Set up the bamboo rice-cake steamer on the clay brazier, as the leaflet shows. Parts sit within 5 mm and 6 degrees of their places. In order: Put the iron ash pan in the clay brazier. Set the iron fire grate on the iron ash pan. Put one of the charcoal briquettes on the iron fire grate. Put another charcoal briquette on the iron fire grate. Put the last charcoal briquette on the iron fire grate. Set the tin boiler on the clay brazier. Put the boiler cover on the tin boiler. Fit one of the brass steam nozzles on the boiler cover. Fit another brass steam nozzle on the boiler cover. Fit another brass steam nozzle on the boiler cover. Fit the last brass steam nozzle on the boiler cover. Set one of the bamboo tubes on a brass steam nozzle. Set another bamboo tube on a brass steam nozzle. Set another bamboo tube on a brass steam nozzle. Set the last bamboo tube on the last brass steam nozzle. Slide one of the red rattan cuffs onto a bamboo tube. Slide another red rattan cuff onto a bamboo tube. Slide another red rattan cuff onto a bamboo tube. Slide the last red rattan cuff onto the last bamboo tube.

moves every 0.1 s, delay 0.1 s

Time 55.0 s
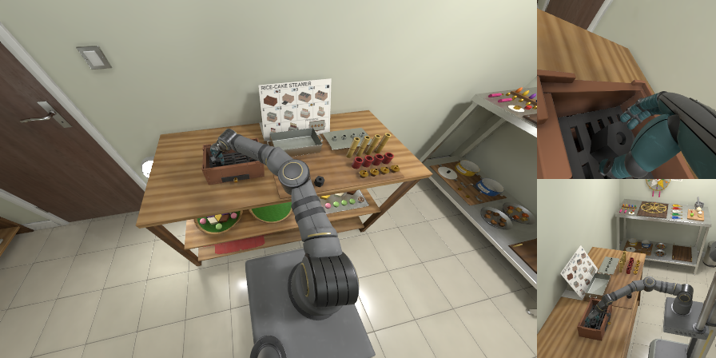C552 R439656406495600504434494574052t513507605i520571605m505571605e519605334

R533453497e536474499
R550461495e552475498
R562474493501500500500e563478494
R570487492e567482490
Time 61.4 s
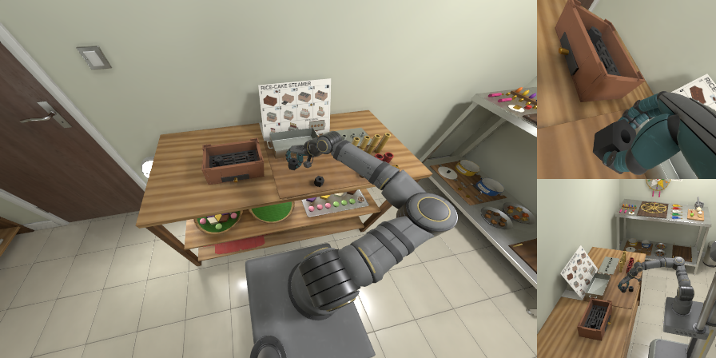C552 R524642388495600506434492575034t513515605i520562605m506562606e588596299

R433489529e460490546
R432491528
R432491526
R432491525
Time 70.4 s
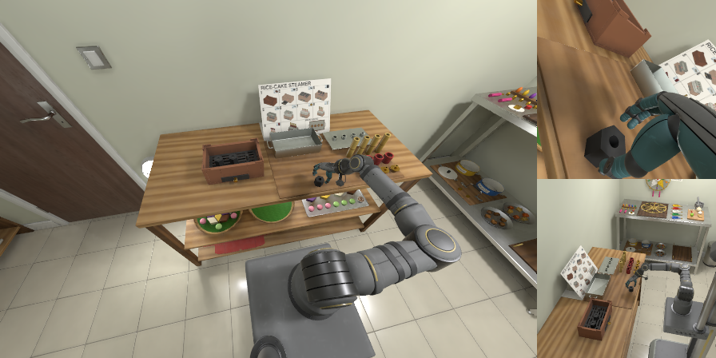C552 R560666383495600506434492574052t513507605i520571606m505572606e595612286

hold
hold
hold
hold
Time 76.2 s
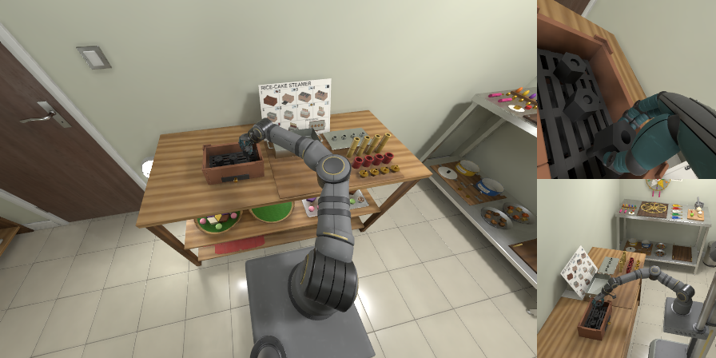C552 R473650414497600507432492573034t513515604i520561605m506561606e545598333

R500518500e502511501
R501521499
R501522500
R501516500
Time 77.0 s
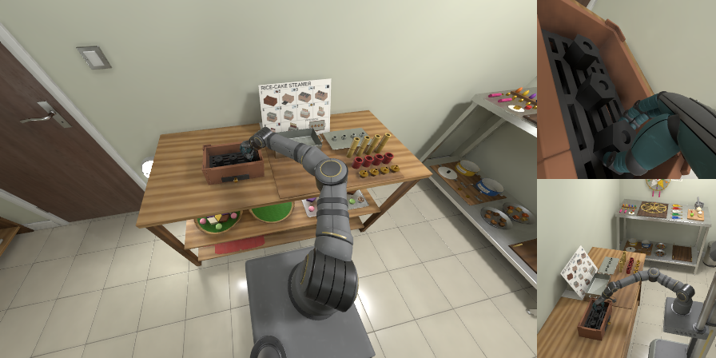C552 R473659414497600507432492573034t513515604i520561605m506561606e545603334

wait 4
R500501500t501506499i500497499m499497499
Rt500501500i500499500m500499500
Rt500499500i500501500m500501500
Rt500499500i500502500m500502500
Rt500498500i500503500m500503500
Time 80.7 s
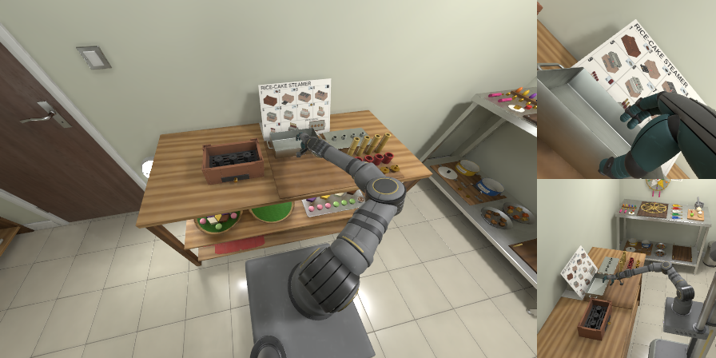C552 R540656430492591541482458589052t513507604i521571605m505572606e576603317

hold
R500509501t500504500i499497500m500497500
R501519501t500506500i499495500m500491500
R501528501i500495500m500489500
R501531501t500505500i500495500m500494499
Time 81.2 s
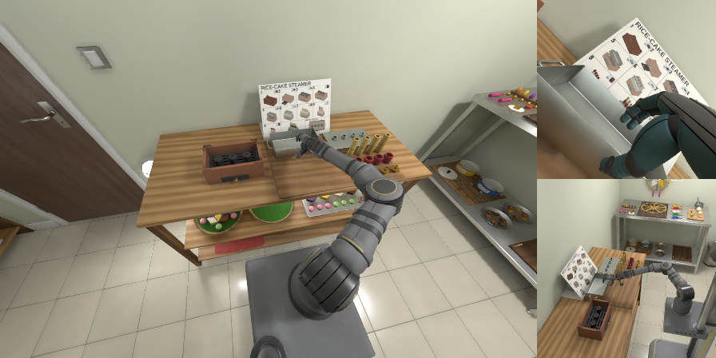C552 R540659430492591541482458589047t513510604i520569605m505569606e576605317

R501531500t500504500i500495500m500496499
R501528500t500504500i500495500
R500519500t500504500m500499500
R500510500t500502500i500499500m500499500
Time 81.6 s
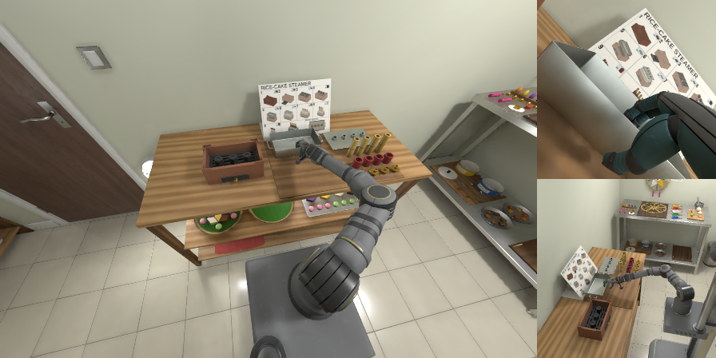C552 R541669431491591541482458589035t513515604i520563605m505561605e576614318

Rt500509498i500496499m500495499
Rt500502500i500499500m500499500
Rt500509498i500495499m500497499
Rt499497501i500501501m500503501
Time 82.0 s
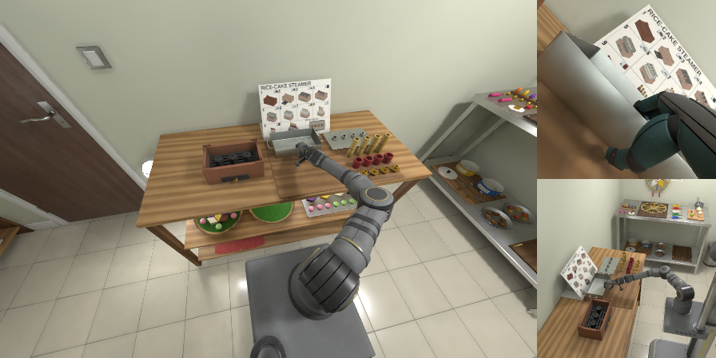C552 R541671431492591541482458589025t513521604i520559605m505558604e576616318

Rt500507501i498495501m498495501
Rt502514498i498495501m498495501
Rt503519494i499495500m498495501
Rt503520493i500495500m499495501
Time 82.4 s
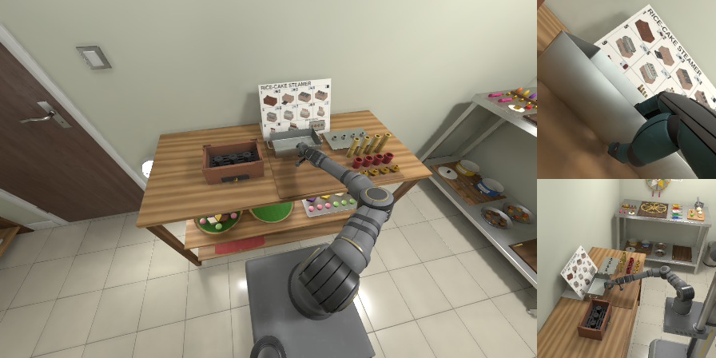C552 R541671431492591541482458589012t514530604i518555606m503555605e576616318

R500500500t503517493i500495500m500494501
Rt502515493i500495500m500493500
Rt502517490m501494499
R500500500501500500500t502518488i499495500m501494498
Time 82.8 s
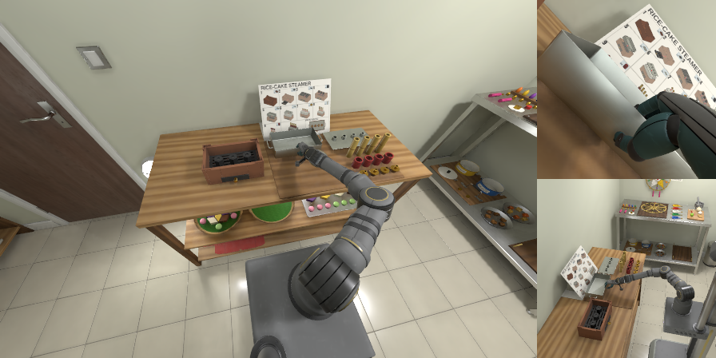C552 R541671431492591540482459589000t516540600i519554607m503550607e576616318

Rm501493497
hold
R500500501t502516490i500494499
hold
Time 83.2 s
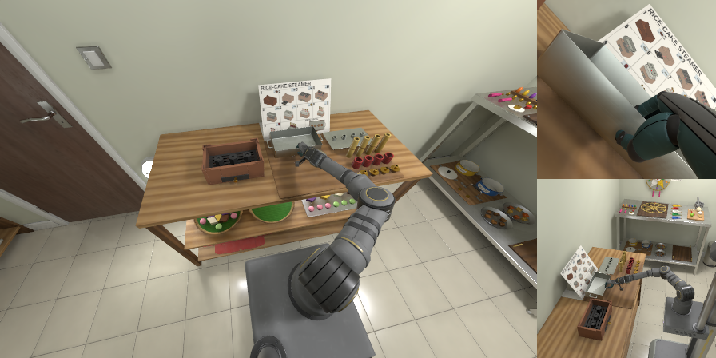C552 R541671430492591541482459589000t516541599i518556608m504550607e576616318

hold
hold
R500492500
R500483500
R499469500
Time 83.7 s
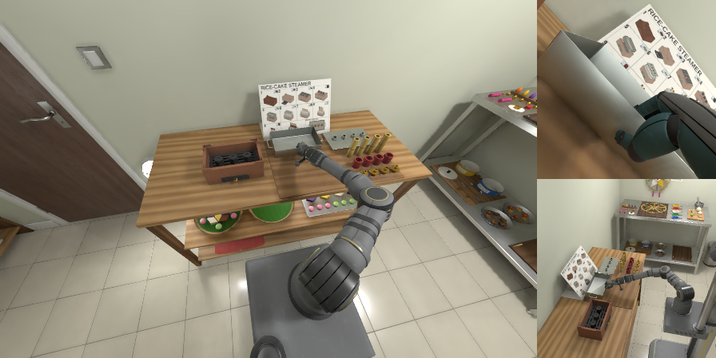C552 R541671430492591540482459589000t516541599i519555607m504549607e576615318

R498457500
R494446498
R490440497
R483441494
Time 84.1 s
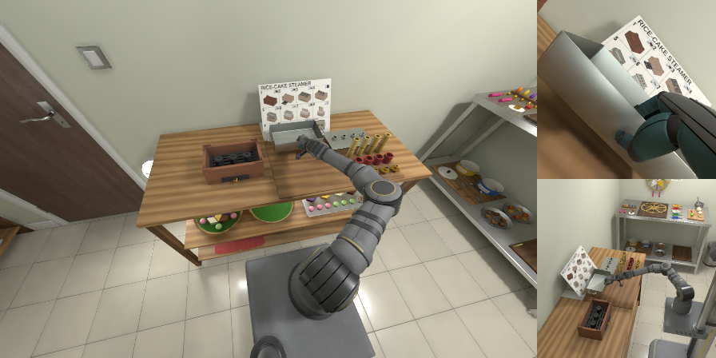C552 R540657430492591540482459589000t516541599i519555607m504549607e576606317

R477447492
R470457490
R464466488
R456477485
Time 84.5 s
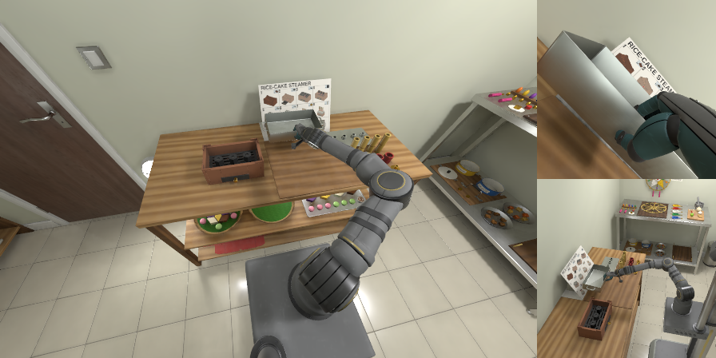C552 R532641428492591540482459589000t516541599i519555607m504549607e575595316

R449484483
R442491480
R437495477
R435497475e483503515
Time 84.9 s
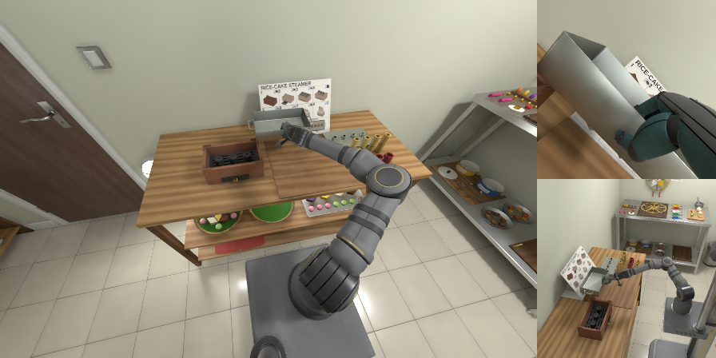C552 R515636422492591540482459589000t516541599i519555607m504549607e572591317

R434497473e480503516
R435497471502500500500
R435498469
R436497468
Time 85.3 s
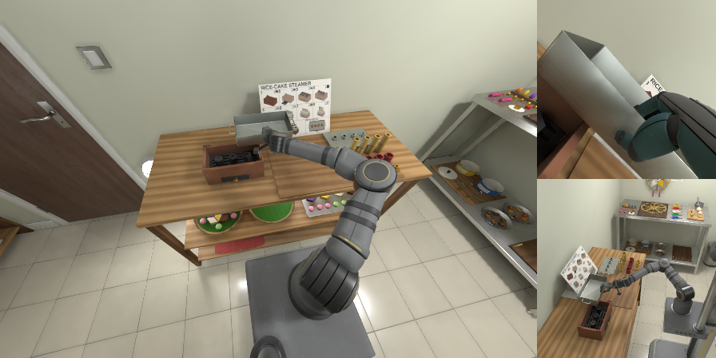C552 R493636413492591541482459589000t516541599i519555607m504549607e566592322

R437497467
R440497468e465500516
R444499469
R452500473
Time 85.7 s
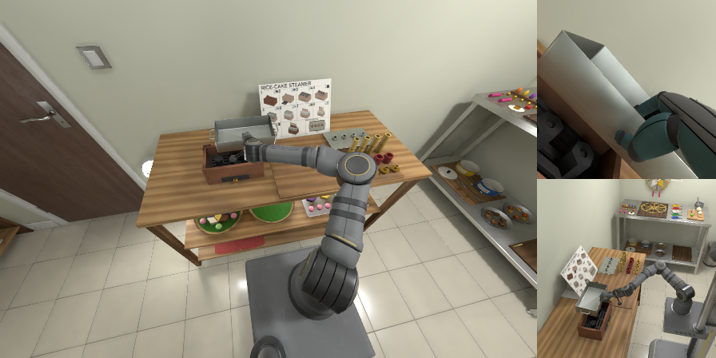C552 R473636403492591541482458589000t516541599i519555607m504549607e556591327

R461502478
R472505484
R482507489
R491506494
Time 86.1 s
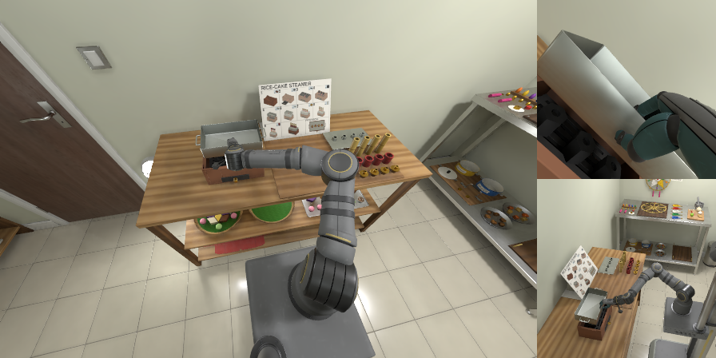C552 R460637396492591541482458589000t516541599i519555607m504549607e546591331

hold
hold
hold
hold
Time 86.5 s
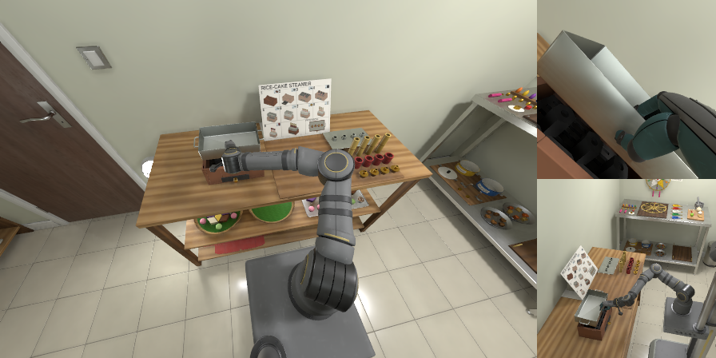C552 R459639395492591541482458589000t516541599i519555607m504549607e544592331

hold
hold
R501497500501501501500
hold
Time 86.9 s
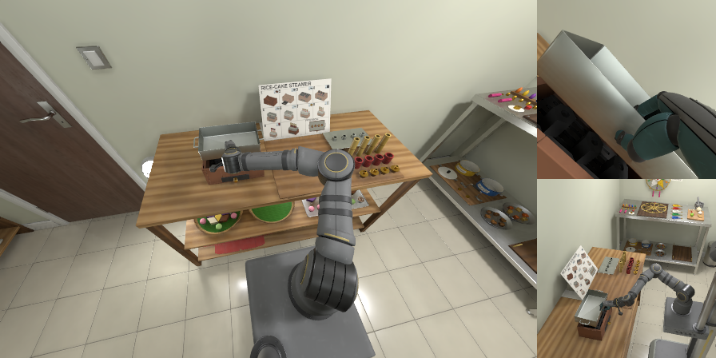C552 R459639395492591541482458589000t516541599i519555607m504549607e544592331

hold
R501498499501500500500
hold
hold
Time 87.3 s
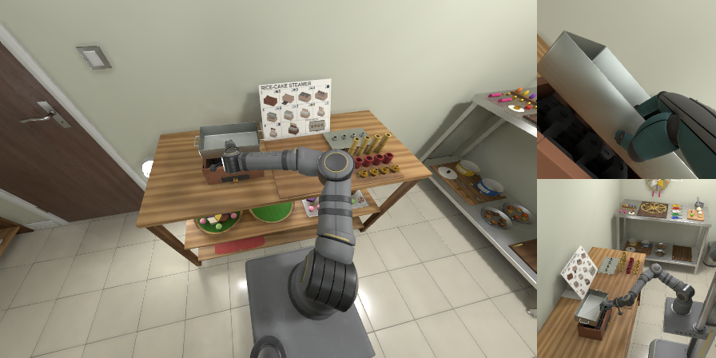C552 R459639395492591541483458589000t516541599i519555607m504549607e544592331

hold
R501506500501498500500
R501513500501497500500
R502519499501497500500
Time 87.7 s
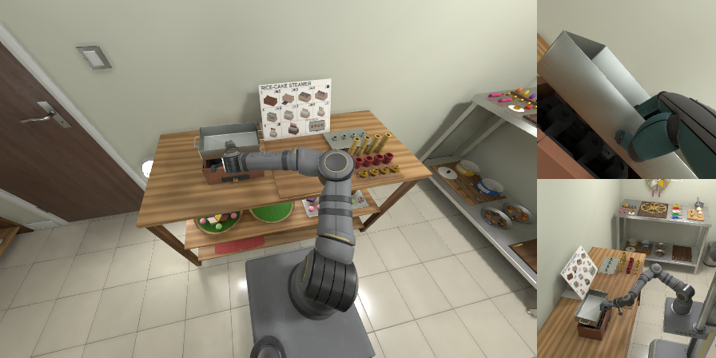C552 R459640395492591541482458589000t516541599i519555607m504549607e544592331

R502519499e503512503
R502515496
R502510493500499500500
R503504489
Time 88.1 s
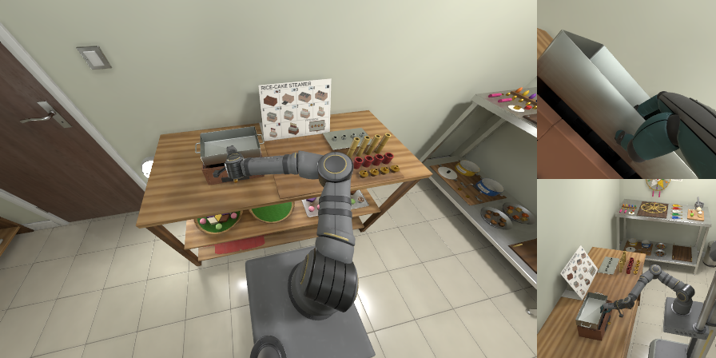C552 R459646395491591541480458589000t516541599i519555607m504549607e545596332

R504501486499500500500
R504499485498500500500
R503499487497500500500
R502499491497500499500
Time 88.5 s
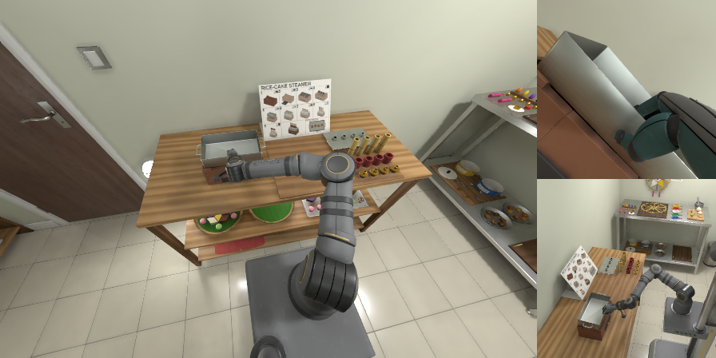C552 R460647390491592539479460589000t516542599i519555607m504549607e546595332

R501499496
R501499499498500499500
R501499500498500500500
R500499500497500500500
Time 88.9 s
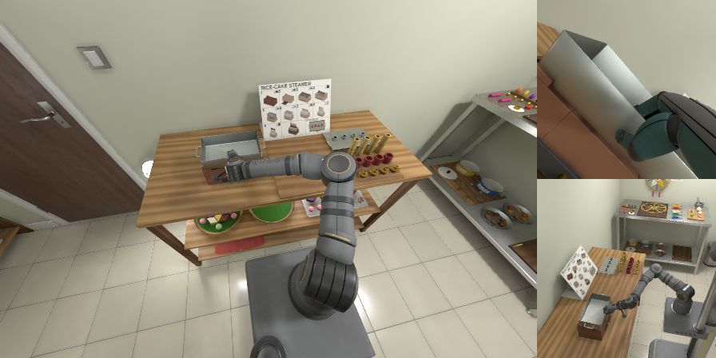C552 R460647389492593536479464591000t516542599i519555607m504550607e547594331

hold
R500498500498500499500
R500498500498500499500
R500499501498500500500
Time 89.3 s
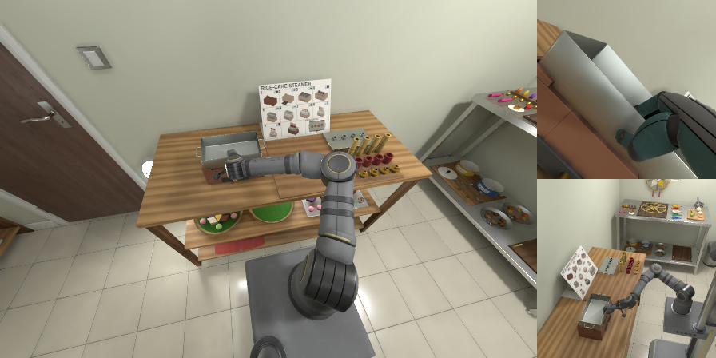C552 R460647389493594532479467592000t516542599i519555607m504550607e546594331

R500499502498500500500
R500499502
hold
hold
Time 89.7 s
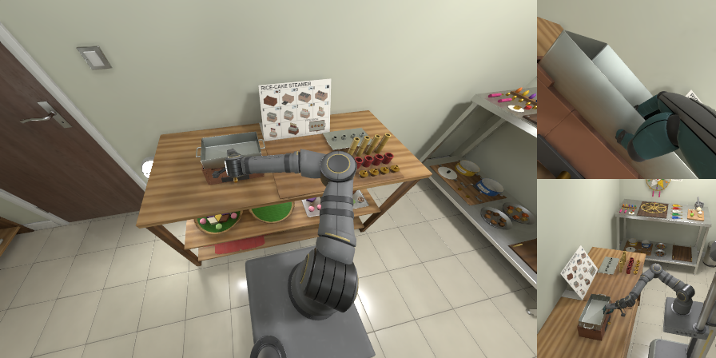C552 R460647390493595530479469593000t516542599i519554607m504550607e546594332

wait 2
Rt498491501i500506501m500506500
Rt498490502i500505500
Rt499489502i499505500
R501500500499500500500t498488502i500505500m500507500
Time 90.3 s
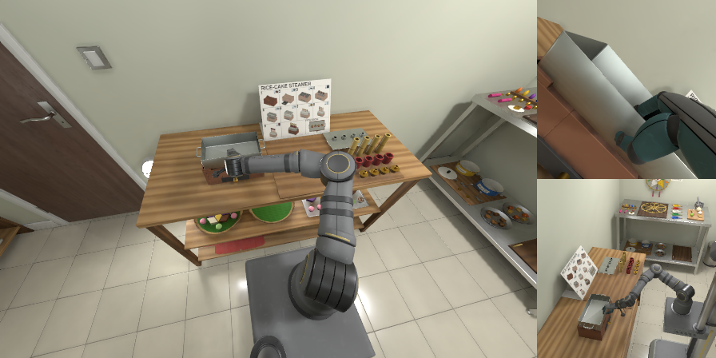C552 R460647390493595530479469593006t515538599i519558608m504554607e546594332

Rt497487502i500503499m500505499
Rt497490503i500503500
R500500500t498493502i499502499
Rt499495502i499501499m500501499
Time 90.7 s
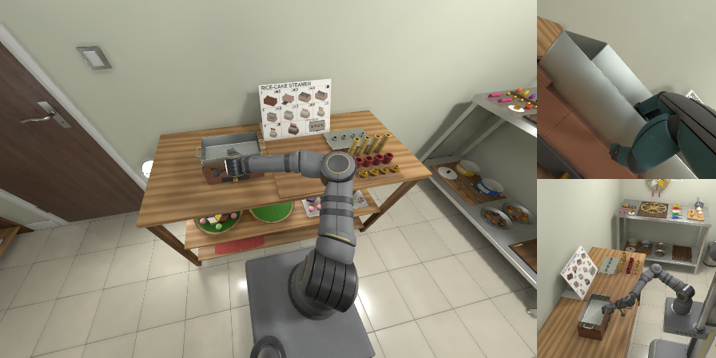C552 R460647390493595529479470593025t512524602i519562607m504560607e546594332

Rt499497501
Ri500499499
Rt499499500i500498499
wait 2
R501490500
R501479500
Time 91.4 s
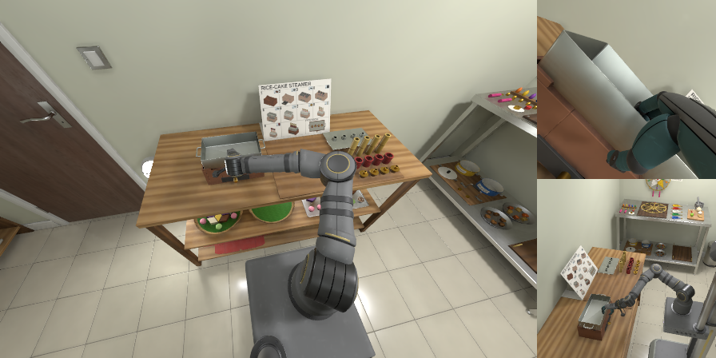C552 R460647390493595529479470593030t510518604i518561605m504561606e546594332

R502467501e503488495
R504462501e505487494
R517467504
R531475507
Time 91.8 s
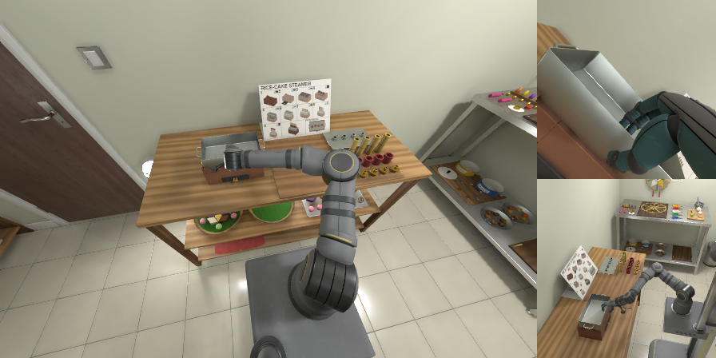C552 R460638390493595529479470593030t510518604i518561605m504561606e546591330

R541483509
R544486509
R539489508e530498485
R531492506
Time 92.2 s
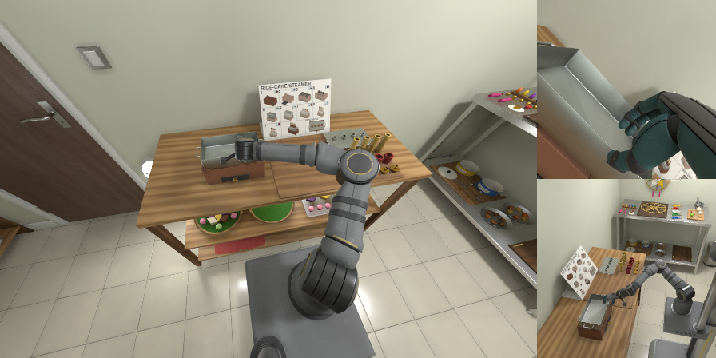C552 R471631392493595529479470593030t510518604i518561605m504561606e556587326

R520495504
hold
hold
hold
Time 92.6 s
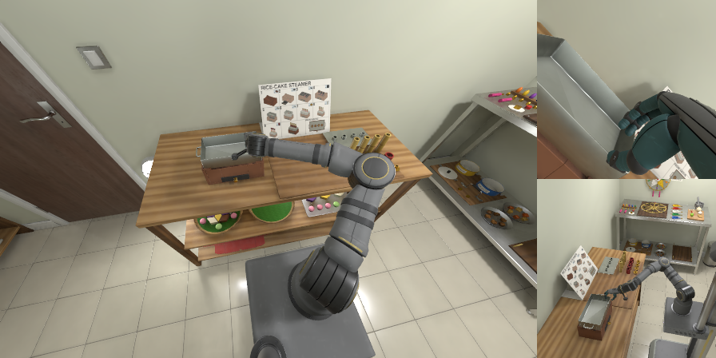C552 R479629394493595529479470593030t510518604i518561605m504561606e562587323

hold
B501498500
B505490500
B509479500
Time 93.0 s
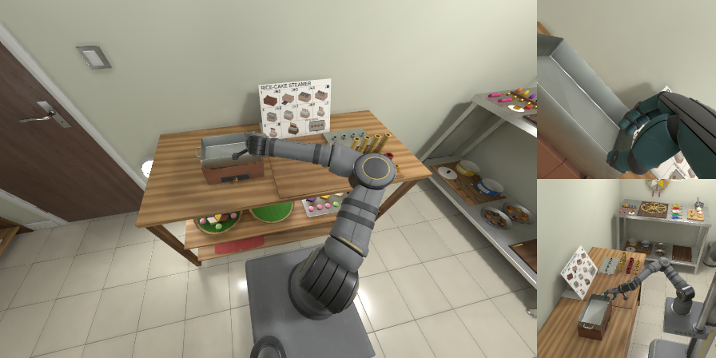C552 R480629394493595529479470593030t510518604i518561605m504561606e562587323

B514467500
B518458500
B522451500
B524445500
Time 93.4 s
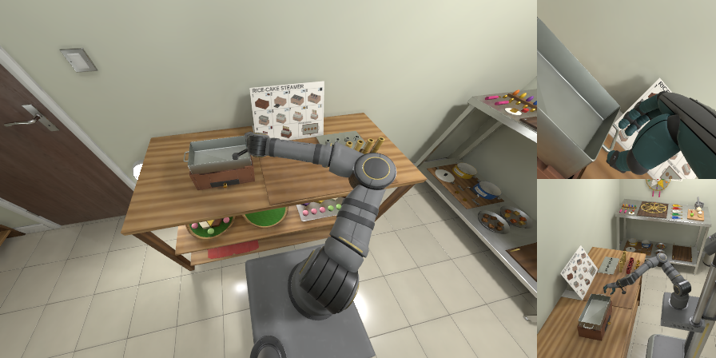C552 R480629394493595529479470593030t510518604i518561605m504561606e560587321

B526442501
B526441501
B526442500
B524445500
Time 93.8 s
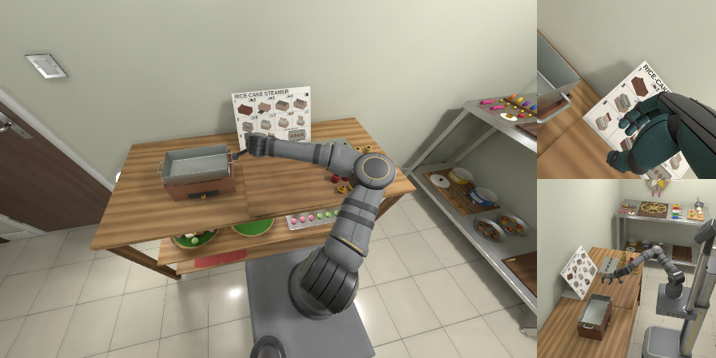C552 R480629394493595529479470593030t510518604i518561605m504561606e559587320

B522451500
B518459500
B514468500
B510478500
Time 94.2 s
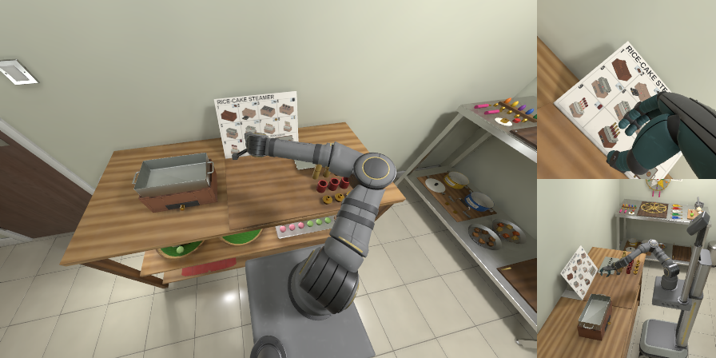C552 R479629394493595529479470593030t510518604i518561605m504561606e560587321

B505489500
hold
hold
hold
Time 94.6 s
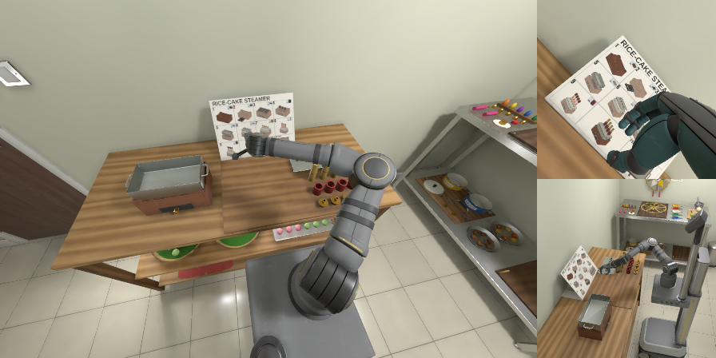C552 R479629394493595529479470593030t510518604i518561605m504561606e562587323

hold
R510498505499503501500t502498501i502501500m501501500
R521497510499506503500t502494501i502506500m502506500
R536503517498510505500
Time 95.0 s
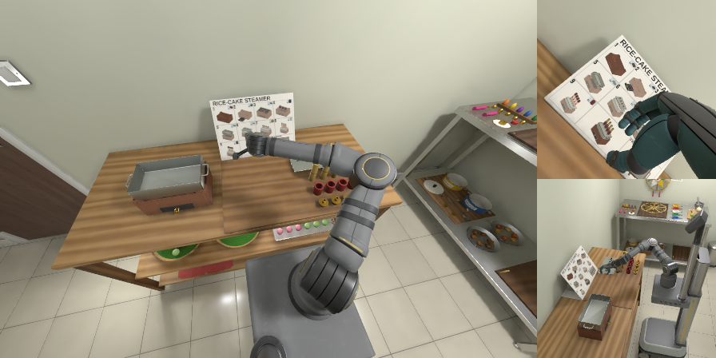C552 R481629394493596529480470593031t511517604i519561605m504561606e562587322

R547511523497514506500e519510492
R555518526496516507500e521514492
R559521528495517507500e520515492
R561522528495518507500e519516492
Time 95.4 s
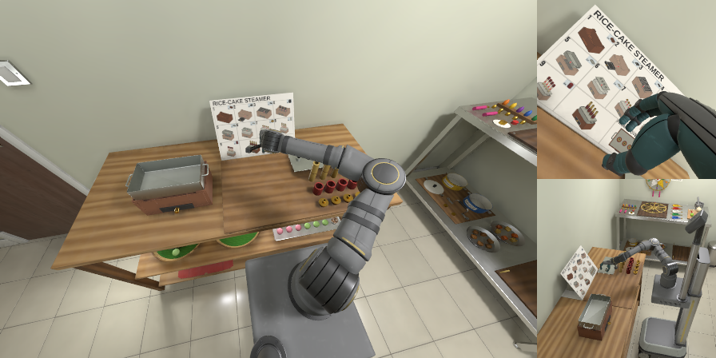C552 R496632402491596527497473596041t512513605i520566605m506567606e567589320

R562523528496518507500e516515493
R562523527496518508500e515517494
R563523526496518508500e514518494
R563524524496519508500
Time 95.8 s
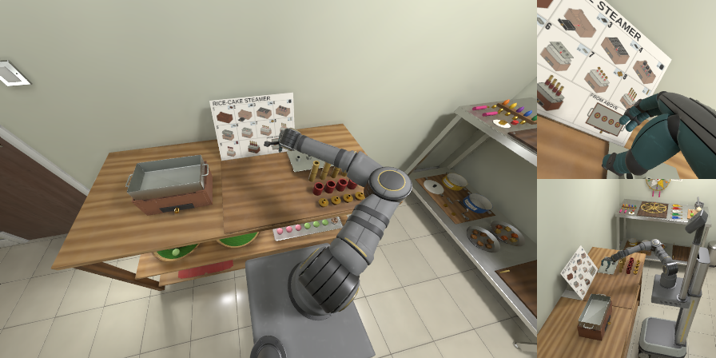C552 R516640410487596524518479596041t512513605i520567605m506567606e573594317

R563524523496519508500
R564524522495519507500
R564524521495519508500e505516499
R564524519495519508500e504518500
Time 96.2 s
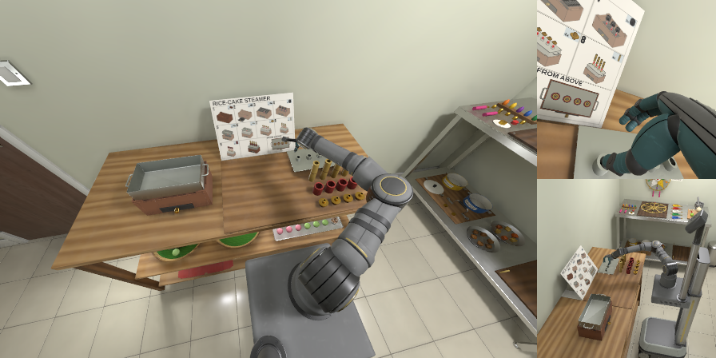C552 R536648418484596522540486591041t512513605i520567605m506567606e576599316

R564524518496519508500e502519502
R562524517496518507500e499519504
R559524516496517506500
R547524512497514505500
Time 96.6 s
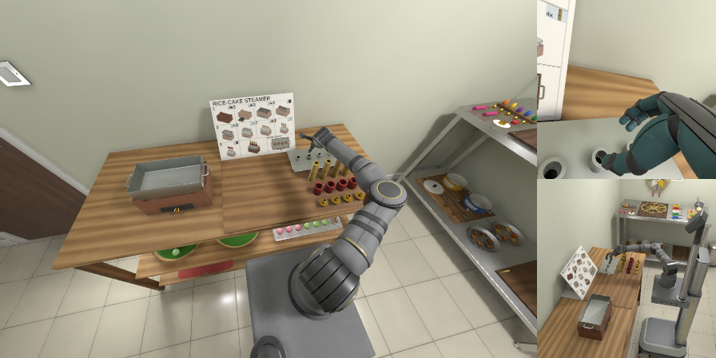C552 R557656424479596521559495581041t512513605i520567605m506567606e577606316

R533523509498510504500
R519516505
hold
hold
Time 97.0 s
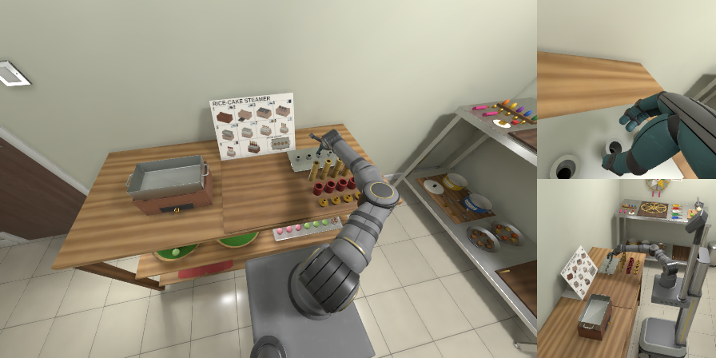C552 R568663427477595521567500574041t512513605i520567605m506567606e575610318

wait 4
R499500500
hold
hold
hold
R500507499
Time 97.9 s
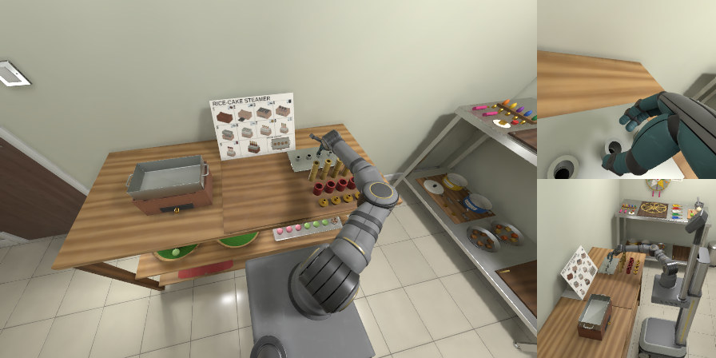C552 R568663427477595521568500574041t512513605i520567605m506567606e575611319

R501515498
R501521498
R501521499
R500515500
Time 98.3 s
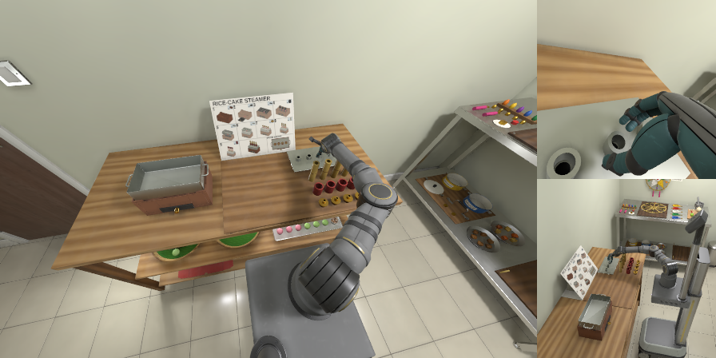C552 R568668426477595521568500574041t512513605i520567605m506567606e575612319

hold
hold
hold
Rt501508500i500495500m499495500
hold
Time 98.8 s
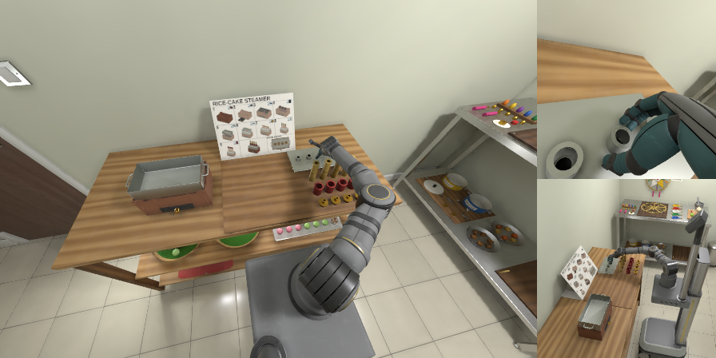C552 R568670426477595521568500574041t512513605i520567605m506566605e575613319

Ri500495500
Rt500506500i500495500m500495500
Rt500501499i500495500m500495500
Ri500495500m500495500
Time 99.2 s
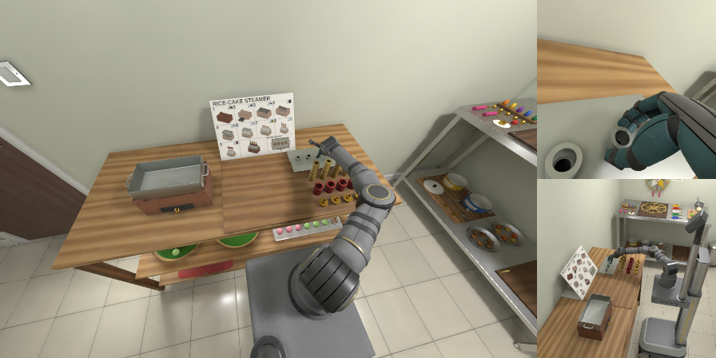C552 R568670426477595521568500574029t513519605i520561605m505562605e575613319

Ri500495500m500495500
Ri500495500m500495500
Rt500499500i500495500m500496500
Ri500495500m500496500
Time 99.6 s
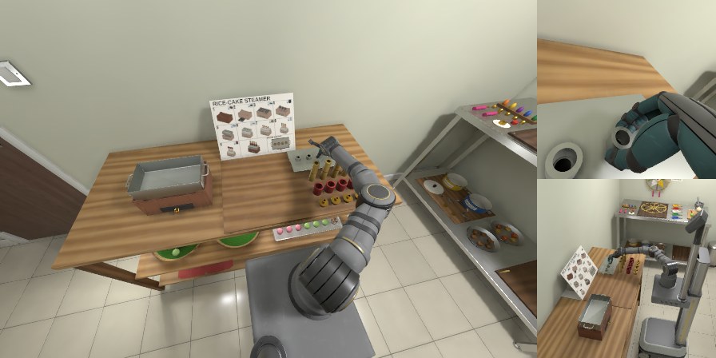C552 R568670426477595521568500574024t513519604i520555605m505556605e575613319

Rm500496500
Ri500500499m500496500
Rt500504500i500498499m499500500
Rt500512498i499495499m500498499
Rt501520495i499491497m500495497
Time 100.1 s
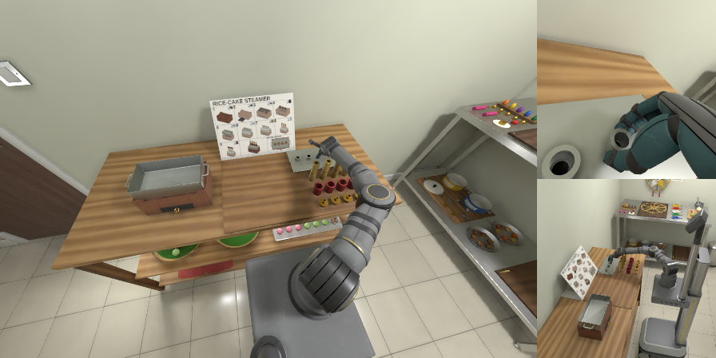C552 R568670426477595521568500574022t513517605i520551605m505553605e575613319

Rt501521494i498490497m500492497
R500496500i498489497m499491497e501503499
R500488500i498490497
R500478500
R500469500t502519495
